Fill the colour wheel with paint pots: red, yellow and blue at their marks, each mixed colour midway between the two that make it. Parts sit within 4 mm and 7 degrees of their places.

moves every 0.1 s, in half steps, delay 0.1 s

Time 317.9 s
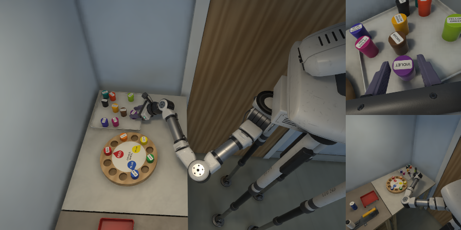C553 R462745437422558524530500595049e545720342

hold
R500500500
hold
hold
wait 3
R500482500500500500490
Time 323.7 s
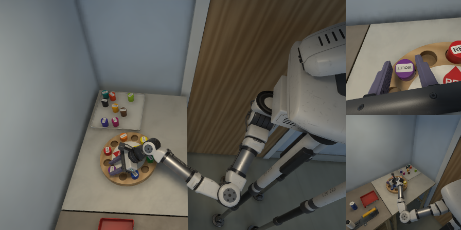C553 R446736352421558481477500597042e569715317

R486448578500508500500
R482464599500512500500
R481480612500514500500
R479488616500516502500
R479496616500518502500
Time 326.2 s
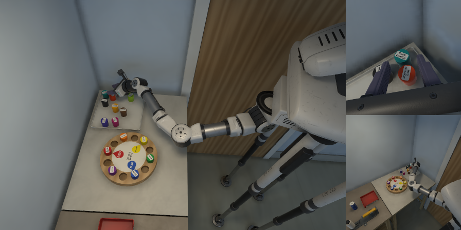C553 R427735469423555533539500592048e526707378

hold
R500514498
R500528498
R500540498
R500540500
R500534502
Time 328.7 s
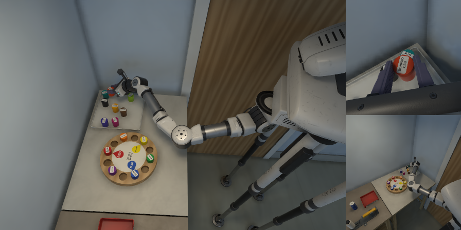C553 R428728462422555529535500594035e527705369

R522478380500472500500
R521492376500468500500e527504428
R521498374500464500500
R523500373500462500500
R525502373500462500500
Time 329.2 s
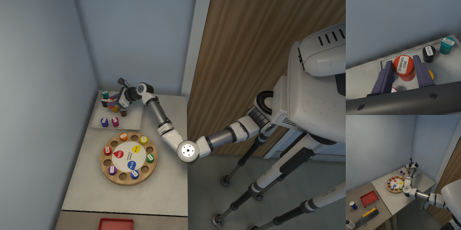C553 R434724431417555507509500600035e534707351

R525504373500464500500
R523508373500466500500
R524516379500470500500
R521524388500474500500
R517534409500482498500
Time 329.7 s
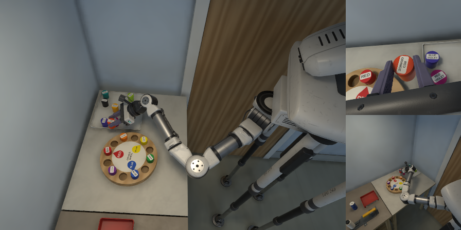C553 R440726399418555484480499598035e543711338

R514542434500488498500
R508542466
R504534487
R500520498
hold
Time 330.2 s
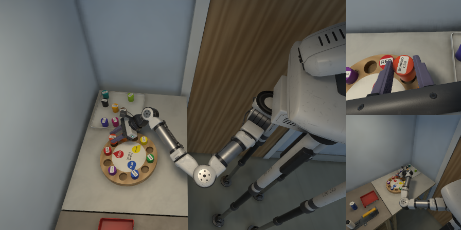C553 R442735388420556478473500596035e549715334

R500500500
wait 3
R500502500
R500506500
R500510500
R498512500
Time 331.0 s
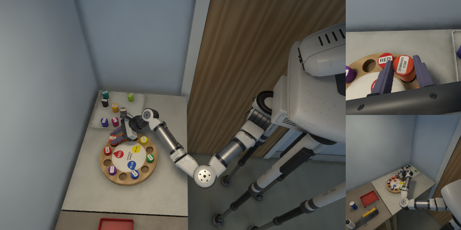C553 R442736388420556478473500596035e549716334

R500512500
R500512500
R500512500
R500512500
R500512500
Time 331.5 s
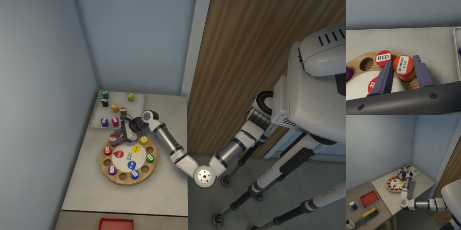C553 R442739388420556478473500596035e549717335

R500512500
R500512500
R500512500
R500512500
R500510500498500500510
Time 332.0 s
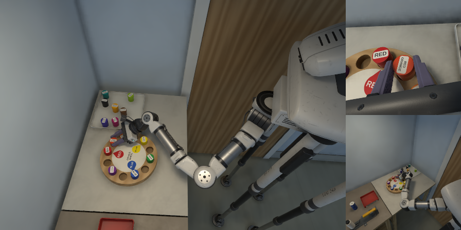C553 R442743388420556478473500596035e550719335

R502506500500500500507
R502502500500500500500
R500502500
hold
hold
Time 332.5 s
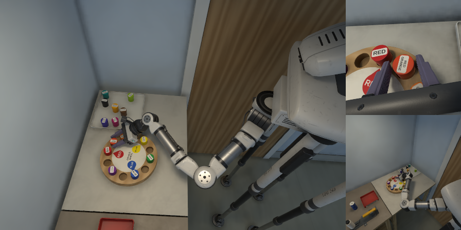C553 R442744388420556478473500596042e550719335

hold
hold
R500484500
R499464504
R496446521500504500500
R494438544500508500507
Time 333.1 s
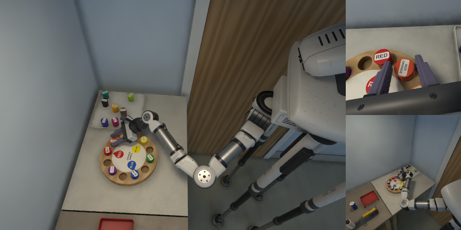C553 R442737389420555478474500597042e548716335

R490448575500518500500
R485462601500526500500
R483482615500534498500
R484490617500538498500
R486498617502540498500
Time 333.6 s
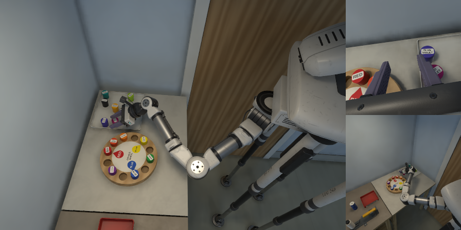C553 R438729414417556497497501600049e539710343

R486502617502538500500
R485508613500536500500
R488514606500532500500
R491520589500524500500
R493524569500516500500
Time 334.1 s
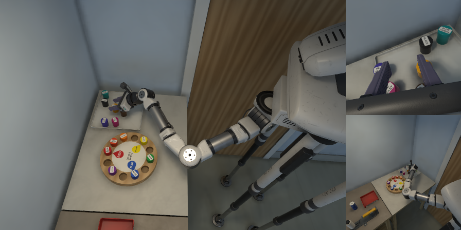C553 R435731441420556521526500597049e533709355

R494526544500510500500
R496524523
R500516508
hold
hold
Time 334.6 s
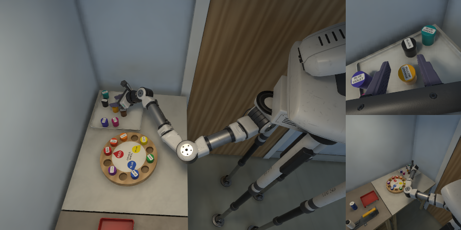C553 R434736448421556525530500595049e532711359

hold
R500522498
R500544498
R500552498
R500540500
R500522500
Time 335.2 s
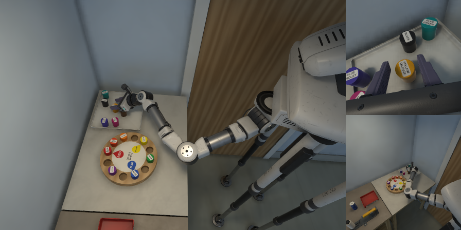C553 R434744447421557525530500595049e533715360

R500508500
hold
R502500500500502500480
hold
hold
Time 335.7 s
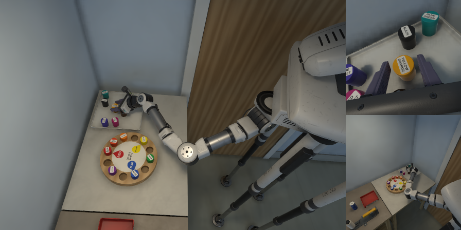C553 R435745447421556525531500595049e533716359

hold
hold
hold
hold
R500500500500500500490
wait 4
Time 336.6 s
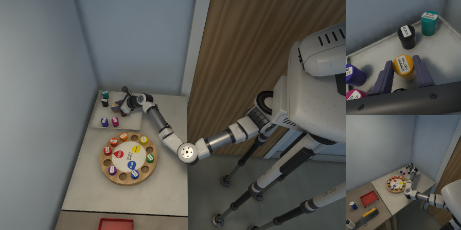C553 R435745447421556525531500595035e533716359

hold
R498484500
R500464500
R502438498
R508424488500498500500
R523424463500494500500
R541438437502492500500
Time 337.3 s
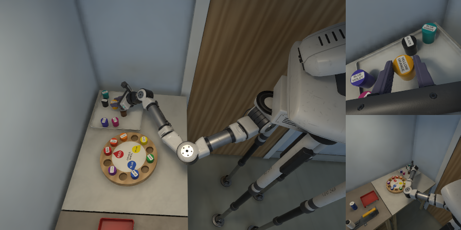C553 R436733446421556525530500595035e532709356

R551456417502488500500e533486427
R558474409500486498500e541494425
R562490407500484498500
R561498405500482500500
R563504402500482500500
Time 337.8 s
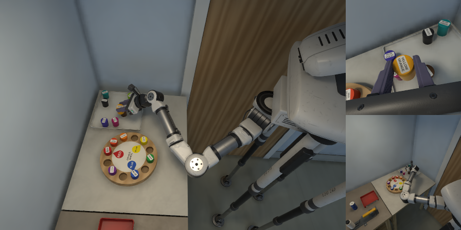C553 R450724424419557516519500598035e544709337

R563510404500484500500
R558520409500486500500
R553530417500488498500
R541540437500490498500
R529544458
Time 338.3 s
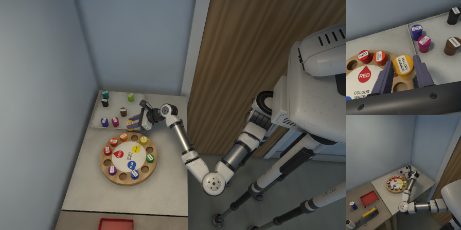C553 R464728401418557506507500600035e561715323

R514542479
R505534493
R500520500
R500508500
hold
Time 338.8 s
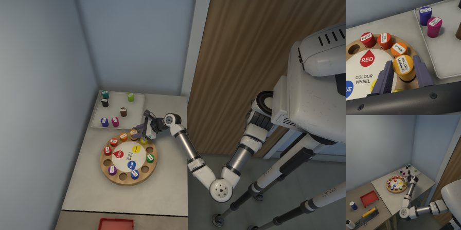C553 R467737398418557504505500600035e565719321

hold
R500500500
R500502500
R500504500
R500508500
R500512500
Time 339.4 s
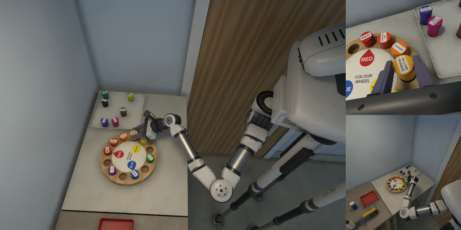C553 R467737398418557504505500600035e565719321

R502512500
R502512500
R500512500
R500512500
R500512500
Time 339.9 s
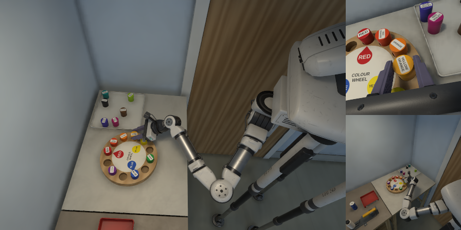C553 R467740398418557504505500600035e566720322

R500512500
R500512500500500500510
R500510500500500500507
hold
hold
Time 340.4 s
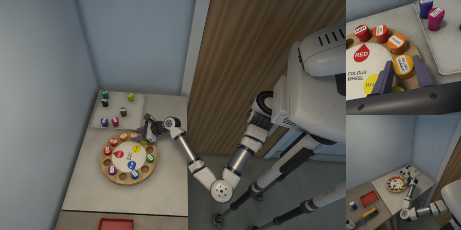C553 R467743398418557504505500600045e567722322

hold
hold
hold
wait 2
R500482500
R499464504
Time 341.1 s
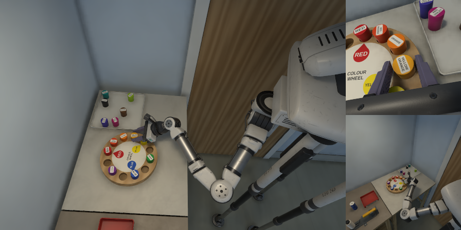C553 R467743398418557504505500600042e566721322

R496446523500502500500
R491440549500504500507
R484448578500510500500
R481464601500516500500
R479480614500518500500
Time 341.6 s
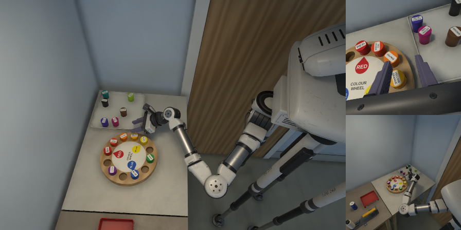C553 R465730409418557508510500599048e554714328

R480488618500520500500
R480496618500522500500
R479498616500524500500
R480502618500524500500
R479504616500524500500
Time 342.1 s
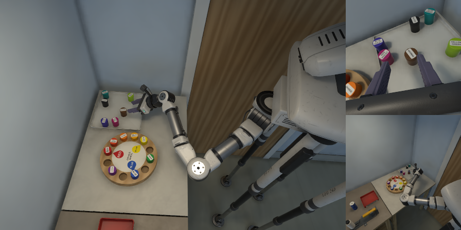C553 R460728439421557523529500596049e538710345

R481508614500522498500
R481512605500518500500
R484520589500514500500
R488526567500510500500
R492528542
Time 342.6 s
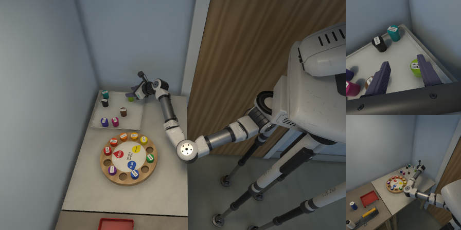C553 R455731466427558535543500590049e530709362

R496526521
R499518506
R500506502
hold
hold
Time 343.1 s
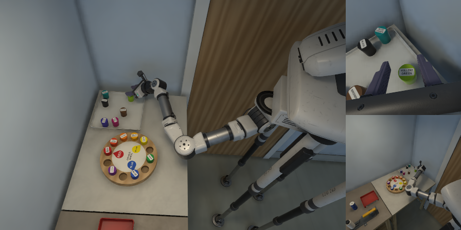C553 R454736470427558536545500590049e529711365

R500522500
R500542500
R500552500
R500540500
R502524500
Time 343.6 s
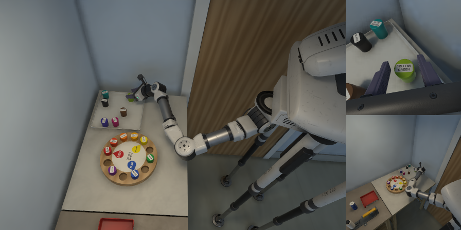C553 R454744470427558536545500590049e531715365

hold
hold
R500500500500502500480
hold
hold
hold
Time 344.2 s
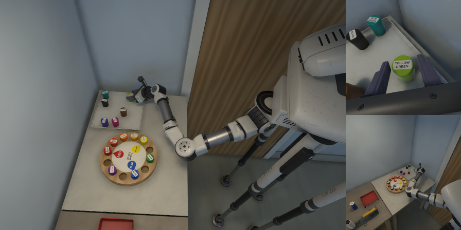C553 R454745470427558537545500589044e531716365

hold
hold
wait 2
R500480500500500500490
R500458498
R502430491500498500500
